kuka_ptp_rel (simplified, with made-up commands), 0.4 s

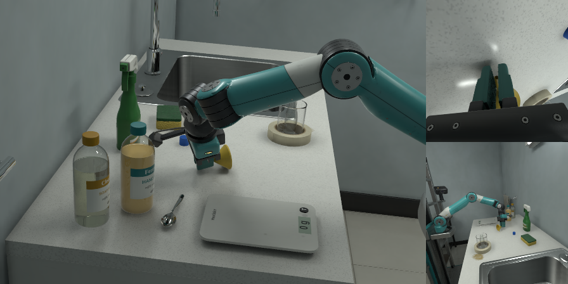R joints -4 53 68 49 54 118, 787 -200 27, -5 -45 -89, 43 -82 39, 8. Torso joints 634. Camera 670 1034 647, 7 -90 -42, -99 -11 7

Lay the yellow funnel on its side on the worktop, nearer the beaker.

PTP_REL {A1 0.18, A2 -0.33, A3 0.47, A4 -0.90, A5 -0.15, A6 0.72}
GRIP(22.3)
